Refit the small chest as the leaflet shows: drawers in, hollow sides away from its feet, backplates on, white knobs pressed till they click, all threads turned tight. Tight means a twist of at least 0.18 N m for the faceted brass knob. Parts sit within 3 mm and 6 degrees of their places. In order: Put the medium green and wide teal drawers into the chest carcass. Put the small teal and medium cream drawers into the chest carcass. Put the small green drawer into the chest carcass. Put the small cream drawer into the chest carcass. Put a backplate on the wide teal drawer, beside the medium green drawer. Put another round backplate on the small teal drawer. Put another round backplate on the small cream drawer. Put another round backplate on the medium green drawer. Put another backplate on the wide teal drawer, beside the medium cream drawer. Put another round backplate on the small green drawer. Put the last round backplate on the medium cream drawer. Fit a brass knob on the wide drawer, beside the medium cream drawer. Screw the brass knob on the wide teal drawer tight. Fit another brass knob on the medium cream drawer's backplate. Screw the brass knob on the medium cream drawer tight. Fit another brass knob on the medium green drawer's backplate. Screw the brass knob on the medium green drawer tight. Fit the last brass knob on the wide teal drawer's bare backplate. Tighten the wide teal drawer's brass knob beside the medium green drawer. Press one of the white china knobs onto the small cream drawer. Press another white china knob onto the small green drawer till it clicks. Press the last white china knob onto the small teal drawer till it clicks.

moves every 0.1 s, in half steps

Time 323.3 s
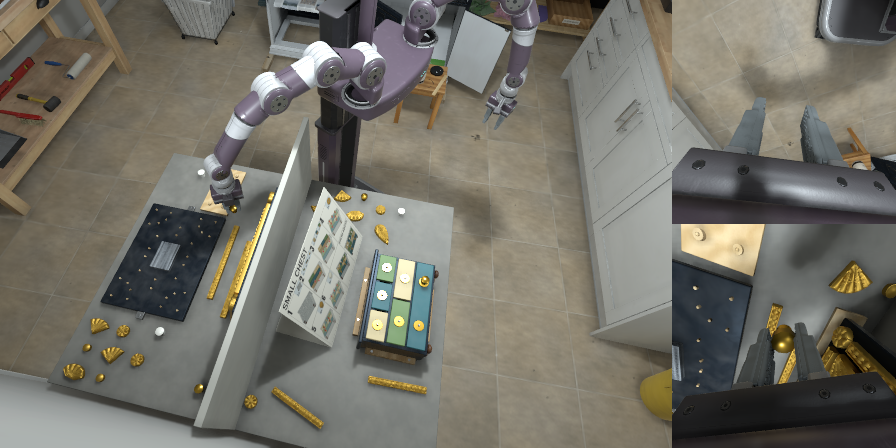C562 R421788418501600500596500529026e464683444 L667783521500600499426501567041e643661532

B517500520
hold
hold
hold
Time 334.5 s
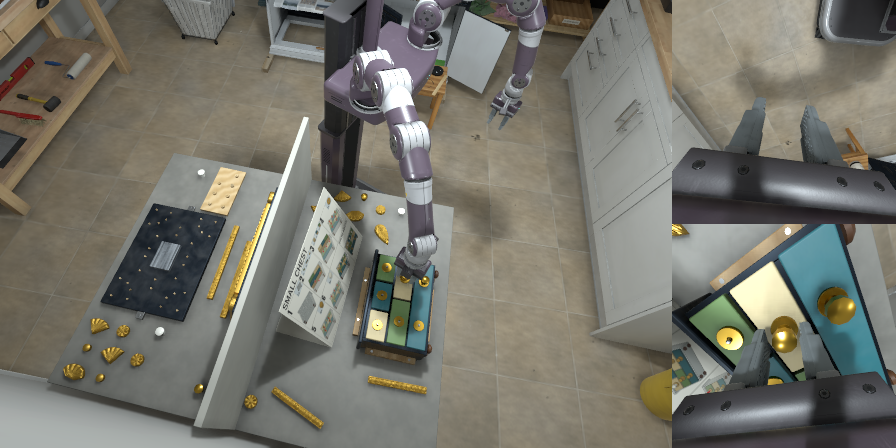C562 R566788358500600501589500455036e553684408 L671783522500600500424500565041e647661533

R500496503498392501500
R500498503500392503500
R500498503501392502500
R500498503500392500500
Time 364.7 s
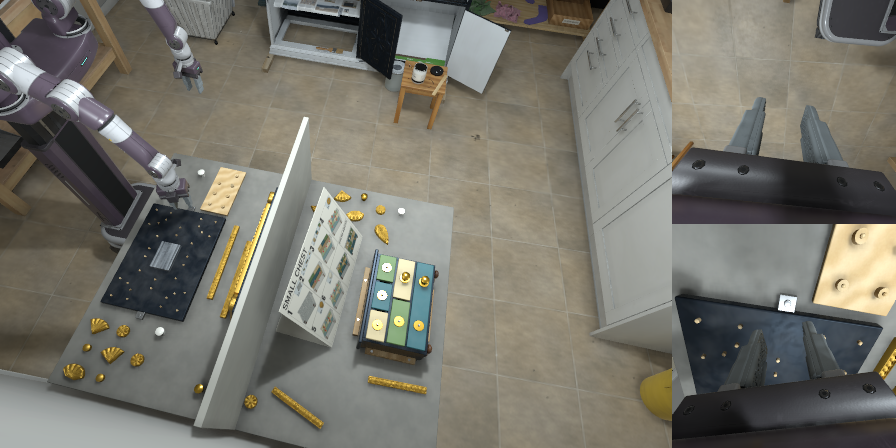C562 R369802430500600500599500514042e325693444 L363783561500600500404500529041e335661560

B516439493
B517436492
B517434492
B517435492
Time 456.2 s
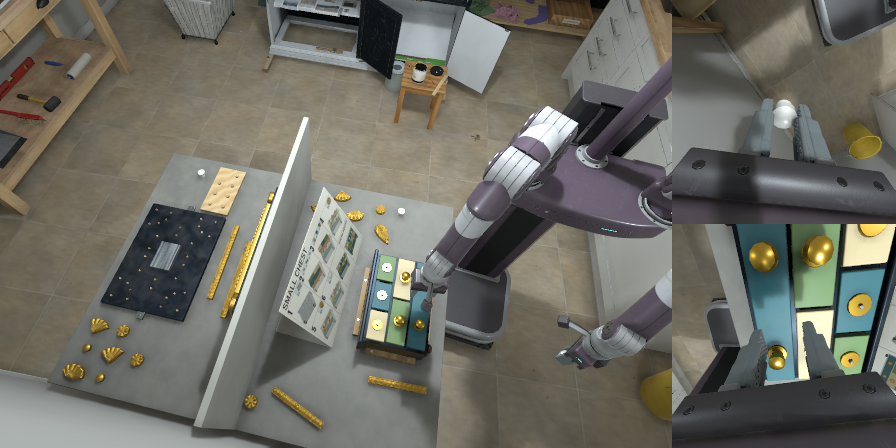C562 R574777342500600499401501515042e597658364 L667770293500600500579500561026e692658329

R499502614502536499500
R499506614502530499500
R498506617502528499500
R499508619503528501500
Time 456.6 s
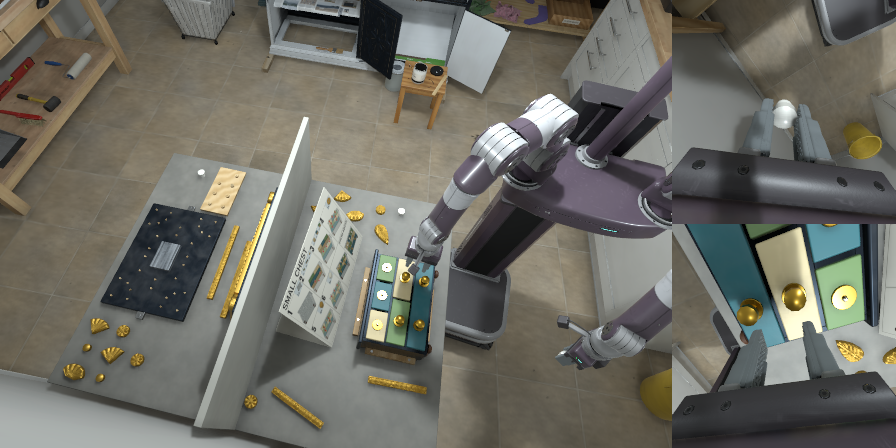C562 R573778366501600499407501537042e592654377 L667770292500600500579500561026e692658328

R499510619503526501500
R499512619502524499500
R499514619500522500500
R498518617501522502500
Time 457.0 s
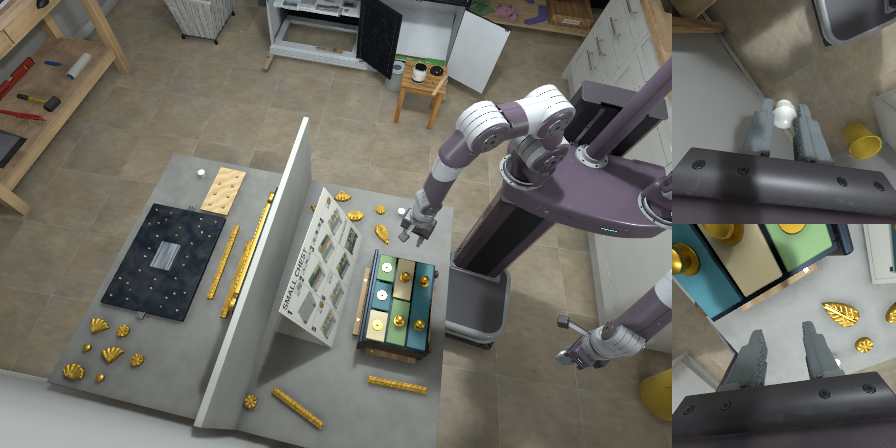C562 R573781390501600499415501552042e586654392 L667770293500600500579500561026e692658328

R500522616503522501500
R502524616503522501500
R504530615500522500500
R505538613500520500500
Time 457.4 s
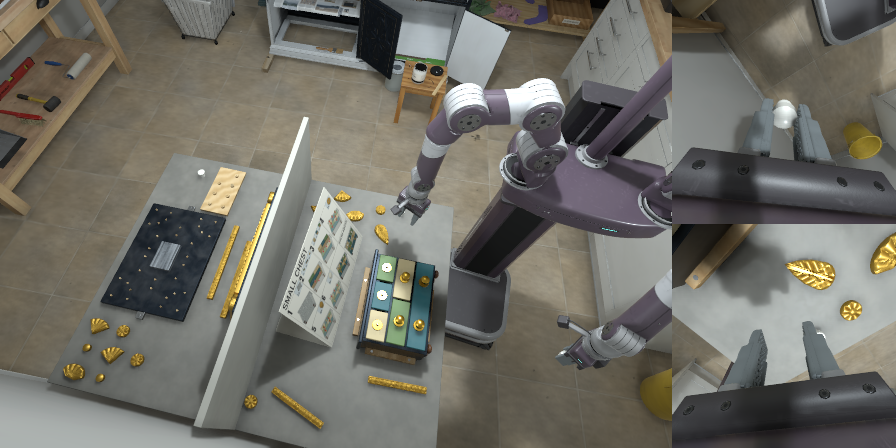C562 R573787413501600500424501565042e582659411 L667770293500600500579500561026e692658328

R506546608501518502500
R508560597501516502500
R508572584501514502500
R509576556501510502500
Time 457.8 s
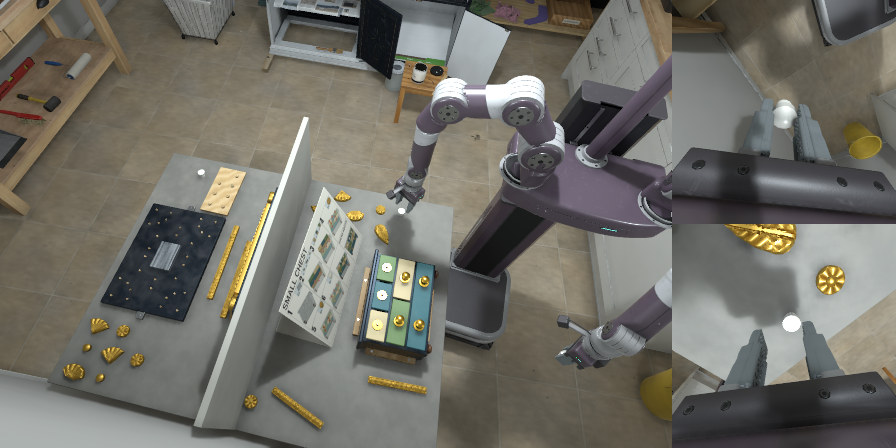C562 R574800432501600500432501574042e579671429 L667770293500600499579500561026e692658328

R509570531501506502500
R504544511
hold
hold
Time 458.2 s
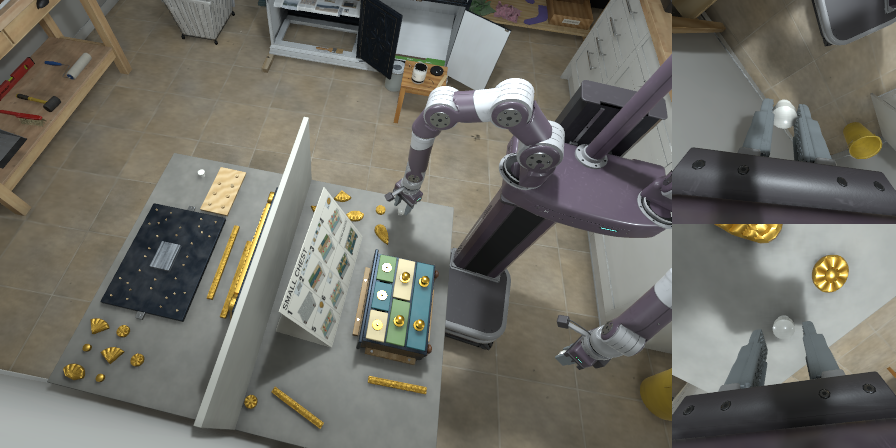C562 R574808434500600500433500575042e578680433 L667770293500600499579500561026e692658328

R503498501500500500500
hold
hold
R503516501
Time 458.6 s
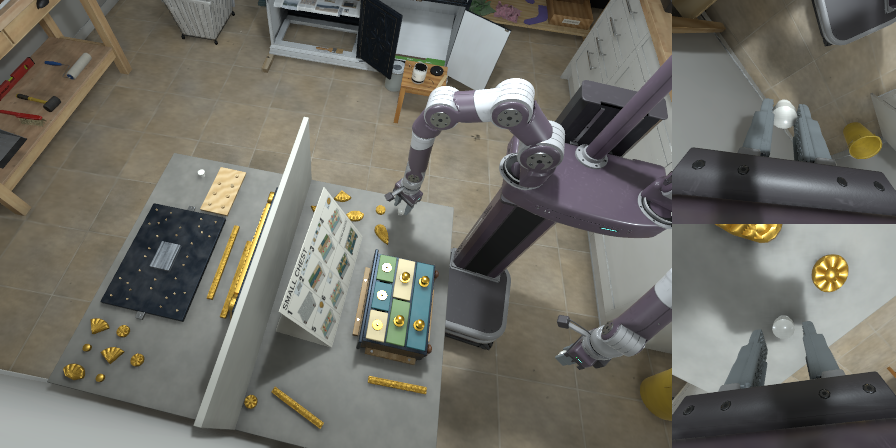C562 R574808434500600500433500575042e578680433 L667770293500600499579500561026e692658328

R505532502
R505538502
R503530501
R500516500
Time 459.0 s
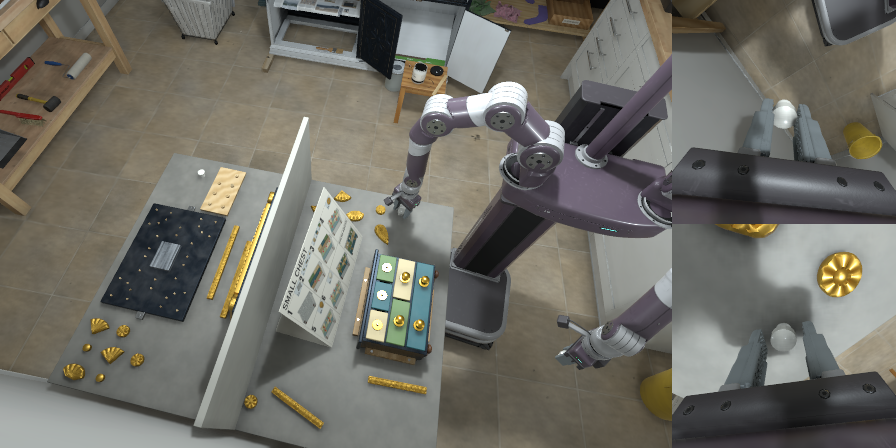C562 R575815434501600500434501575042e577687434 L667770293500600499579500561026e692658328

hold
R503498501
hold
hold
hold
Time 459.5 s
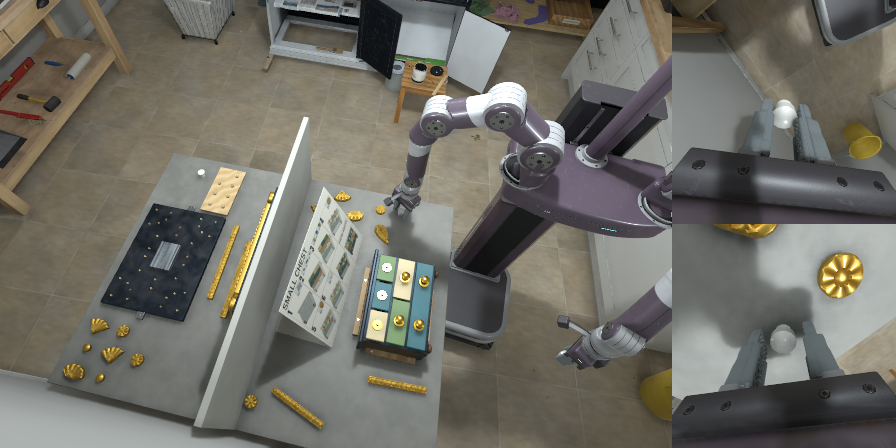C562 R575815434500600500433500575042e577688434 L667770293500600499579500561026e692658328

R503498501500500500460
R503498501500500500460
R503498501500500500460
hold
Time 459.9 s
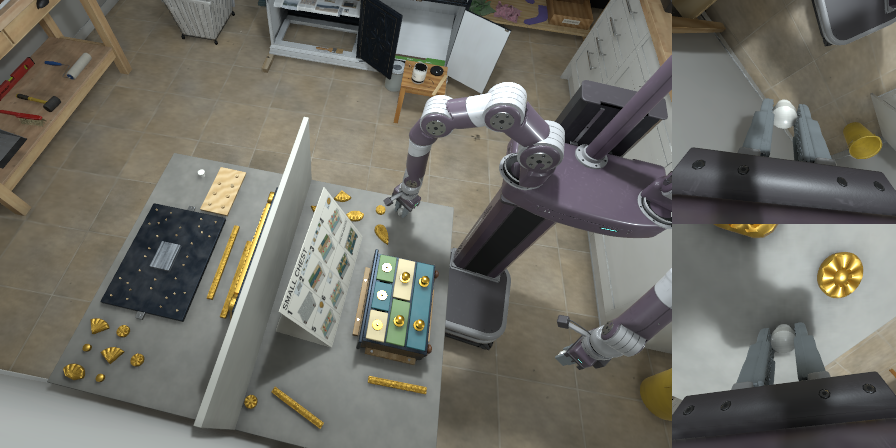C562 R575815434501600500434501575026e577688434 L667770293500600499579500561026e692658328

R499486490500498500500
R495462472
R489444449501496502500
R485438427500494500500
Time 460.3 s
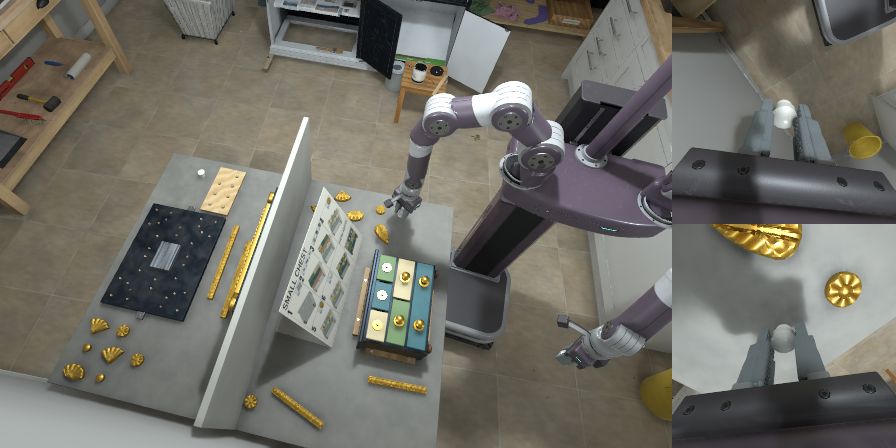C562 R573807427500600501432499573026e576682428 L667770293500600499579500561026e692658328

R481440414500494500500
R479442408498492501500e490446417 Le501500502
R478446406497490499500
R476448407497490499500
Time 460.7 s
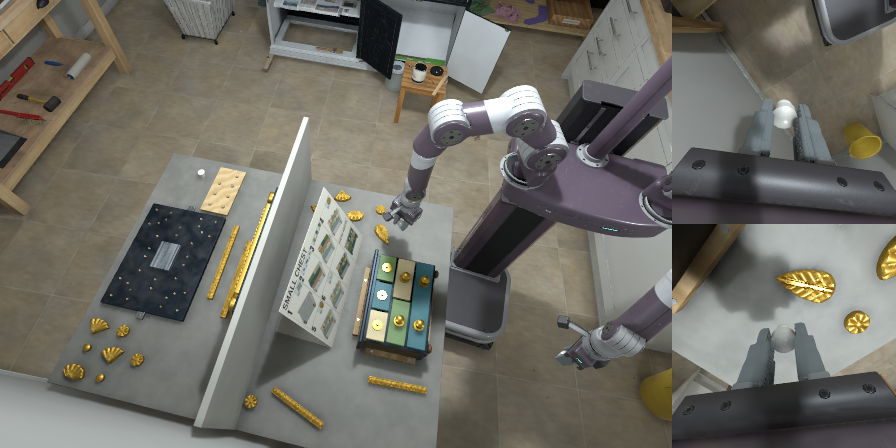C562 R568796408500600500428500569026e575670410 L667770292500600499579500561026e692658328

R476450407499490498500
R475450405500488500500
R475452403500486500500
R477454402498484501500
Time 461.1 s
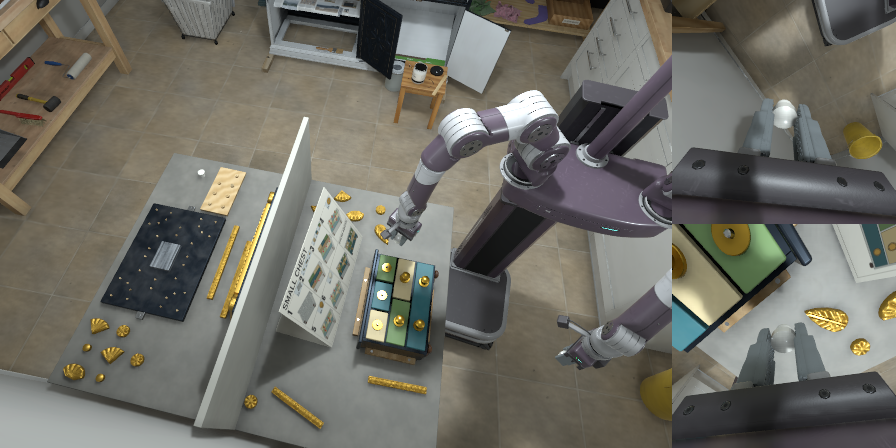C562 R563786388500600501422500562026e578662394 L667770292500600499579500561026e693658328

R476454400498482501500
R474456401498478501500
R472462402500472500500
R474468399499464498500
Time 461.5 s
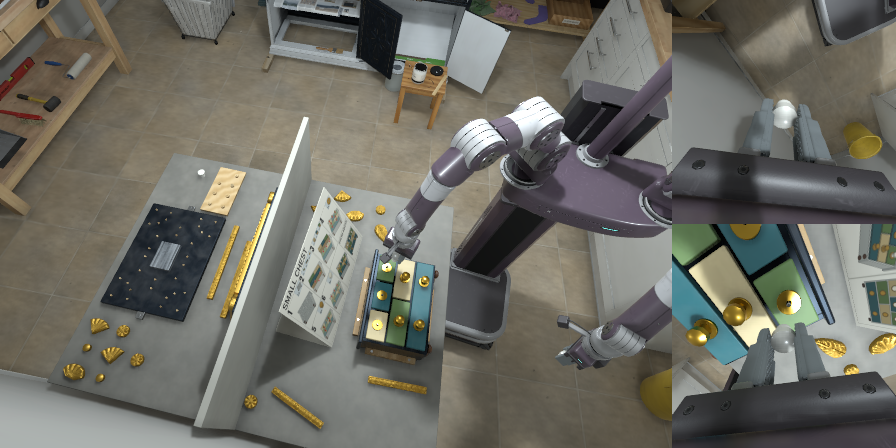C562 R557779368500600501412500547026e583657382 L667770293500600499579500561026e692658329

R471476398498454501500
R468484397498446501500
R469492399498444501500
R469496399498446501500
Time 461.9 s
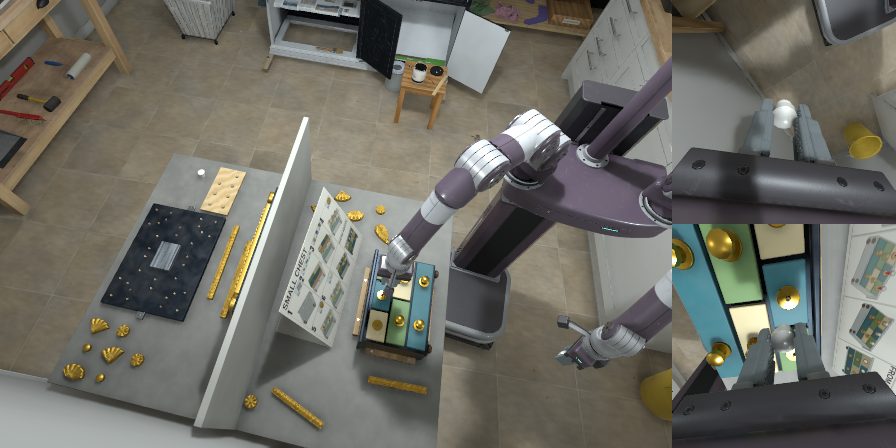C562 R550776346500600501401500511026e584661372 L667770292500600499579500561026e693658329

R468500397498452501500
R470500396498458501500
R474506405498466501500
R479512421499474503500
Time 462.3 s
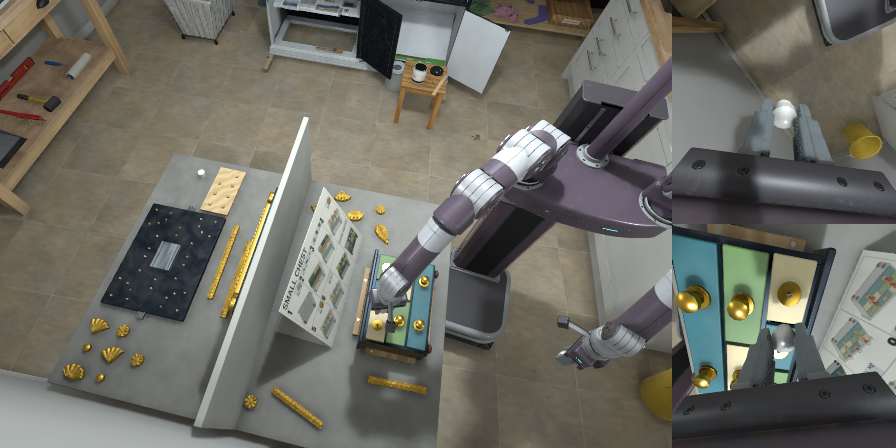C562 R544777325501600501401501483026e584673362 L667770292500600499579500561026e693658329

R485514446499482503500
R494506477
hold
R503496503
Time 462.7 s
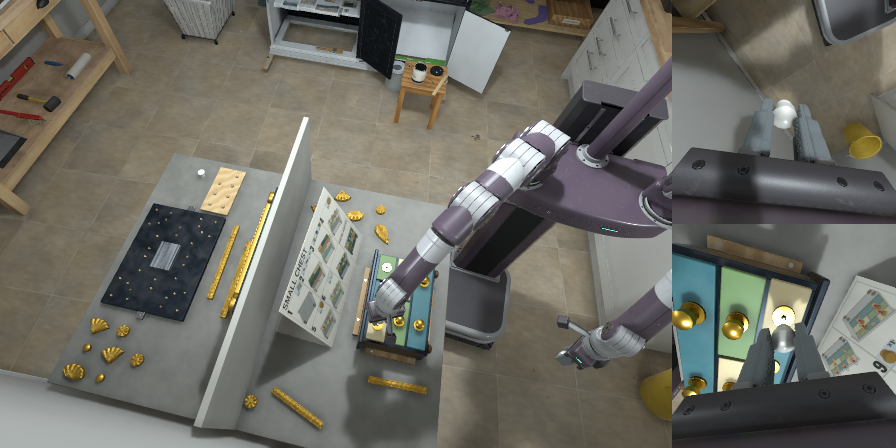C562 R543779320500600500403500478026e585681359 L667770293500600499579500561026e693658329

R503498501500500500500
R503498501
hold
R503508501
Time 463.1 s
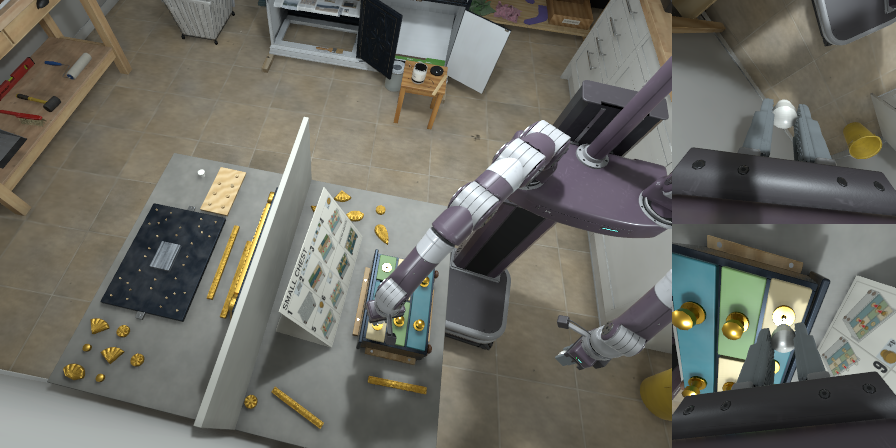C562 R543779320500600500403500478026e584681359 L667770292500600500579500561026e693658329

R502530499497500499500
R502538499
R502528499
R503516501
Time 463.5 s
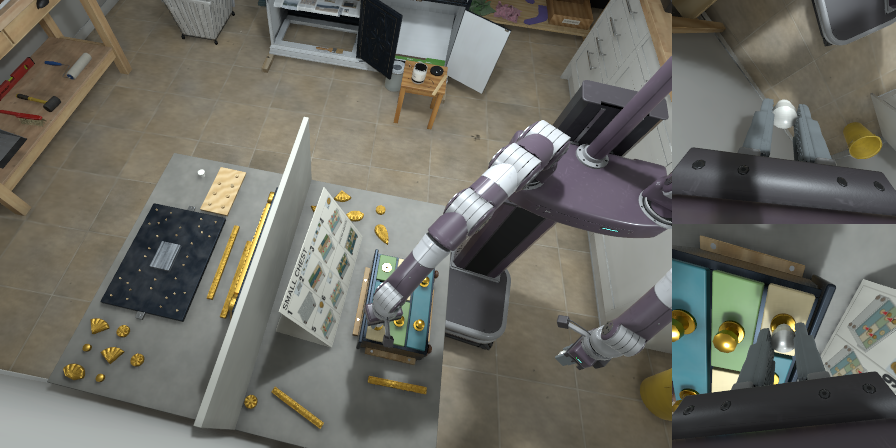C562 R542786320501600499403501478026e584687358 L667770293500600499579500561026e693658329

R503510501
R503510503
R503510501
R503512501
